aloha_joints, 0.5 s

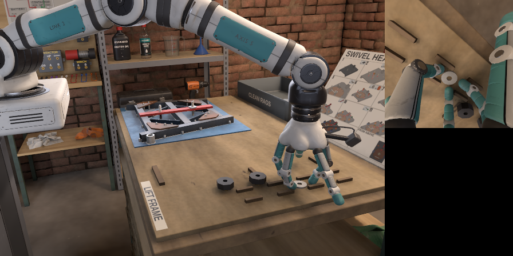R joints 31 66 51 0 63 163, 674 -372 26, 0 0 -100, -97 26 0, 39, tips 0 -27 146, 111 -36 131, 17 22 146, -16 22 146, -111 -36 131. Torso joints 694. Base. Camera 256 -935 394, 27 91 -33, 95 -30 -4
[0.547, 1.157, 0.883, 0.005, 1.102, 2.853, 0.25, 0.000, -0.027, 0.146, 0.111, -0.036, 0.131, 0.017, 0.022, 0.146, -0.016, 0.022, 0.146, -0.111, -0.036, 0.131, 0.694, 0.000, 0.000, 0.000]

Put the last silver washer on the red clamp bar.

[0.546, 1.167, 0.881, 0.004, 1.096, 2.854, 0.10, 0.000, -0.012, 0.138, 0.106, -0.035, 0.134, 0.008, 0.011, 0.140, -0.008, 0.010, 0.140, -0.107, -0.034, 0.134, 0.693, 0.000, 0.000, 0.000]
